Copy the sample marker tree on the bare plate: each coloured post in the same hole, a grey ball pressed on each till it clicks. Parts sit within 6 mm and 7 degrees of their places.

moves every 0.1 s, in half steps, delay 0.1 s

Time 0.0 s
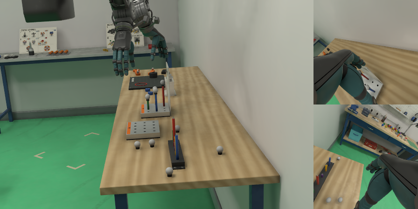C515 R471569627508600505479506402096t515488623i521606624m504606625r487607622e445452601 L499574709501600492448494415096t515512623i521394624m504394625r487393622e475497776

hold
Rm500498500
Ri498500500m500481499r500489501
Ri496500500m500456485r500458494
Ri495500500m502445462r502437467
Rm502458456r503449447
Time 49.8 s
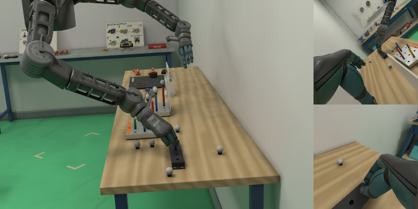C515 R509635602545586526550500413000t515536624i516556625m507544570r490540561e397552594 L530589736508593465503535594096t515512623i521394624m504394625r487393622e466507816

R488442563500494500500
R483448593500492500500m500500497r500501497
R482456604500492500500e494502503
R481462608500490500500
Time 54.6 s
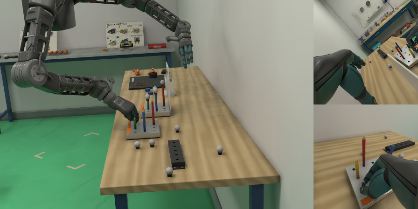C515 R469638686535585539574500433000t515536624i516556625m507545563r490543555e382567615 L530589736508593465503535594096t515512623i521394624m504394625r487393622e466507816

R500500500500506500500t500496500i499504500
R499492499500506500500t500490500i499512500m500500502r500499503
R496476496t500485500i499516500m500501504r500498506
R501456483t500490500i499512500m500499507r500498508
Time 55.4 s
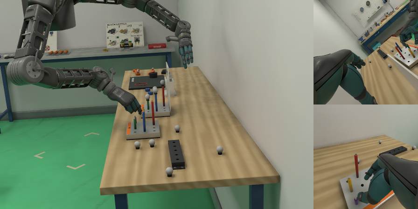C515 R472625678536586537571500430022t515521624i515573626m507544571r490540564e380564610 L530589736508593465503535594096t515512623i521394624m504394625r487393622e466507816

R562450429500506500500e536468453
R573472437500506500500e539482472
R585498451499506499500e546502493
R593526468500506500500e549522517
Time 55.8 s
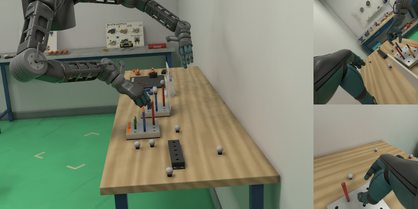C515 R484617664537586535568500427022t515521624i515573626m507543574r490540566e387558601 L530589736508593465503535594096t515512623i521394624m504394625r487393622e466507816

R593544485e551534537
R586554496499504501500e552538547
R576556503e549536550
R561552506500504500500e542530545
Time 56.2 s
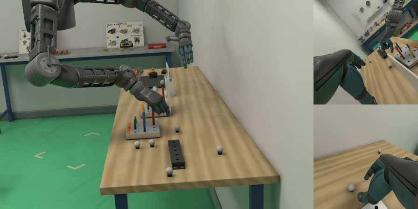C515 R503625661538586534566500425022t515521624i515573626m507543574r490540566e397563606 L530589736508593465503535594096t515512623i521394624m504394625r487393622e466507816

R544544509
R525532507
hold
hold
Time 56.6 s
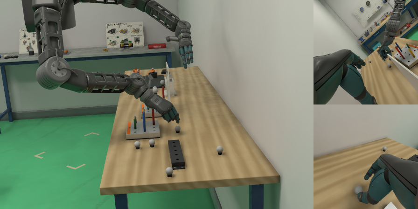C515 R511633662539586533565500424022t515521624i515573626m507543574r490540566e404568614 L530589736508593465503535594096t515512623i521394624m504394625r487393622e466507816

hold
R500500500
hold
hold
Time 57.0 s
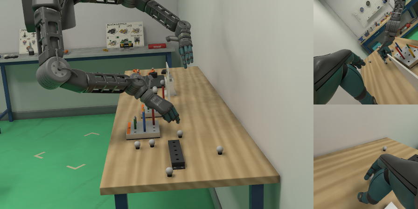C515 R511633662539586533565500424022t515521624i515573626m507543574r490540566e404568614 L530589736508593465503535594096t515512623i521394624m504394625r487393622e466507816

hold
R501496480
R500490456
R503488427
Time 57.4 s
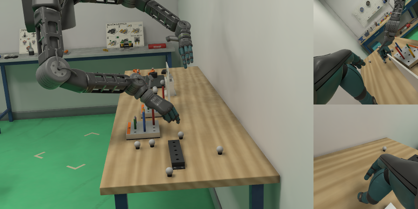C515 R511633660539586533565500424022t515521624i515573626m507543574r490540566e404568614 L530589736508593465503535594096t515512623i521394624m504394625r487393622e466507816

R504490414500498500500e495460445
R510502425
R513512447500498500500
R509514478
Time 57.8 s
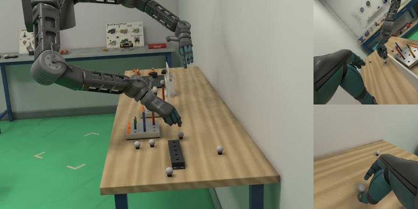C515 R512632645539586534566500425022t515521624i515573626m507543574r490540566e402561604 L530589736508593465503535594096t515512623i521394624m504394625r487393622e466507816

hold
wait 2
R500500500
R503508500
R508520500
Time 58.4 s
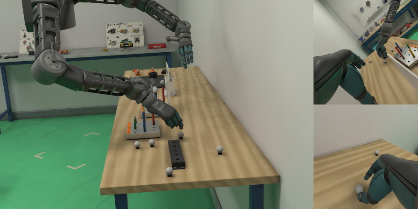C515 R513633644538586534566500425022t515521624i515573626m507543574r490540566e403561604 L530589736508593465503535594096t515512623i521394624m504394625r487393622e466507816

R513530502
R514536506
R512534508
R512526510
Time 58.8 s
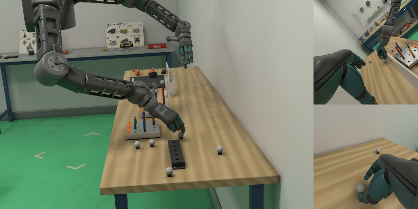C515 R515638644538586534566500425022t515521624i515573626m507543574r490540566e404563607 L530589736508593465503535594096t515512623i521394624m504394625r487393622e466507816

R508518506
hold
hold
hold
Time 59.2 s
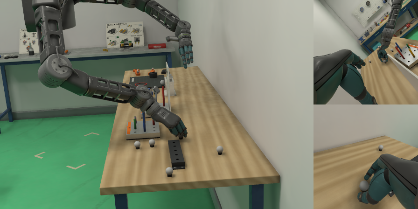C515 R517642645538586534566500425022t515521624i515573626m507543574r490540566e406566611 L530589736508593465503535594096t515512623i521394624m504394625r487393622e466507816

hold
Rt500504500i500494499
R501500499
Rt500504500i500495500
Rt500503500i500497500
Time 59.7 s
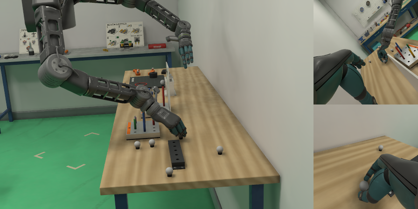C515 R517642645538586534566500425016t515524624i516568625m507543574r490540566e406566611 L530589736508593465503535594096t515512623i521394624m504394625r487393622e466507816

Rt500503500i500497500
Rt500503500i500496500
Rt500504500i500496500
R499496499t500499500i499500500
R496482501500498500500t501513497i502488496m500500499r500500499
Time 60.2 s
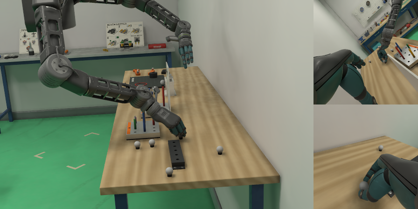C515 R517642645538586534566500425012t515527624i516565626m507543574r490540566e406566611 L530589736508593465503535594096t515512623i521394624m504394625r487393622e466507816

R489462502t502526490i504475489m500500497r500500497e494482473
R469440510500496500500t504536484i506466483e479472457
R444428516500492500500m500500497r500500497e465464448
R427424524500490500500t505534485m500500497r500500497e454458445
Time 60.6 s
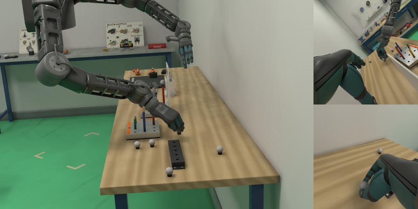C515 R514635646538586534567500426008t515530624i515562624m507543572r490541563e404563606 L530589736508593465503535594096t515512623i521394624m504394625r487393622e466507816

R420424528500488500500m500500497e455450446
R420426531500486500500m500500497r500500497e459448450
R417430534500486500500e463448455
R418444547500486500500t508534485i505468484m500500497r500501497e467462468
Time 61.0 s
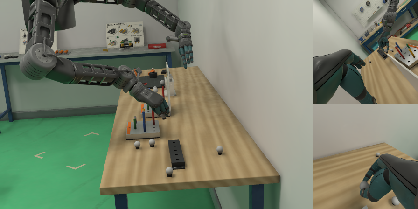C515 R499620651535586537573500431007t512530624i517562624m507543568r490541560e395553595 L530589736508593465503535594096t515512623i521394624m504394625r487393622e466507816

R419458562503486500500e472478485
R425478581503486500500t509534484m500500497r500501498e474506508
R433498590501486501500e476528527
R443518597500486500500e476546544
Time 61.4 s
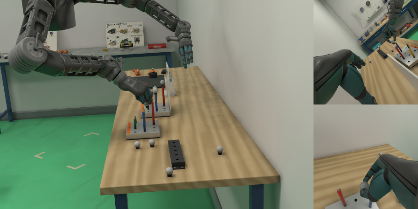C515 R482611663532586541579500438007t513530624i516562624m507543565r490542557e389549592 L530589736508593465503535594096t515512623i521394624m504394625r487393622e466507816

R449532594500488500500m500501499r500501499e478550553
R458546581500490500500e481548550
R468554560500492500500
R482550533
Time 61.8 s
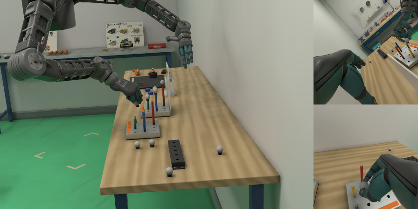C515 R472617682528586543584500445008t514530624i516562624m507544563r490543556e385558602 L530589736508593465503535594096t515512623i521394624m504394625r487393622e466507816

R492540515501496501500
R499524501
R501510499
hold
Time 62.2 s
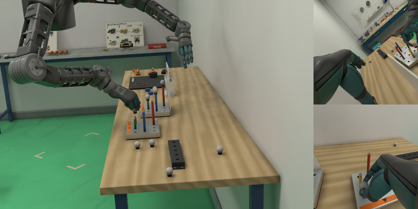C515 R470625686526586544585501448008t515530624i516562624m507544563r490543556e384562606 L530589736508593465503535594096t515512623i521394624m504394625r487393622e466507816

hold
hold
R503502500507500510500
R503504500512500519500
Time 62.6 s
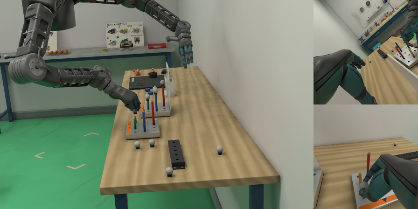C515 R469625686526586544585501448008t515530624i516562624m507544563r490543556e384562606 L530589736508593465503535594096t515512623i521394624m504394625r487393622e466507816

R504506499512500516500
R501506499
R499510499
R500510500
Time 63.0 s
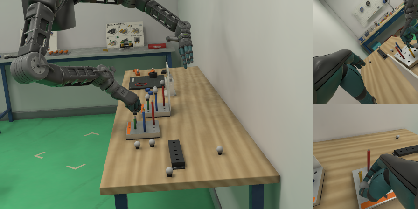C515 R470627686518585550585512448008t515530624i516562624m507544563r490543556e386561604 L530589736508593465503535594096t515512623i521394624m504394625r487393622e466507816

R500510500
R499508501
hold
hold
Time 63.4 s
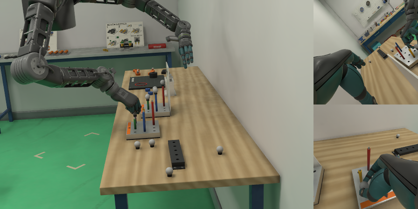C515 R470629686519585550585512448008t515530624i516562624m507544563r490543556e386561605 L530589736508593465503535594096t515512623i521394624m504394625r487393622e466507816

hold
R500506500
R497512500
R496514498t507535484m500501499
R494516497e501500501
